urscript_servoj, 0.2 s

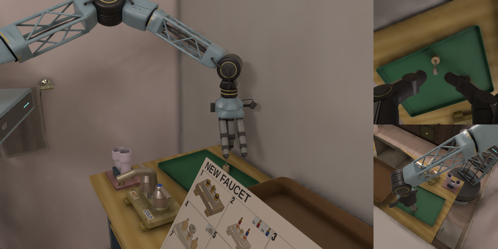R joints -29 65 -44 73 47 60 69, 880 80 936, 0 1 -100, -2 -100 -1, 31, tips 0 -28 176, 30 124 157, 0 26 178, -30 120 161. Torso joints 595. Camera 597 -1047 1453, 11 93 -36, 99 -12 -1
servoj([-0.5046, 1.1337, -0.7683, 1.2747, 0.8210, 1.0478, 1.2129])
rq_move(203)
set_thumb([0.000, -0.028, 0.176])
set_index([0.030, 0.124, 0.157])
set_middle([0.000, 0.026, 0.178])
set_ring([-0.030, 0.120, 0.161])
set_torso([0.595])

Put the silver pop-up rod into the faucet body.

servoj([-0.5010, 1.1461, -0.7597, 1.2738, 0.8258, 1.0340, 1.2114])
rq_move(225)
set_thumb([0.000, -0.025, 0.175])
set_middle([0.000, 0.020, 0.177])
set_ring([-0.030, 0.124, 0.158])
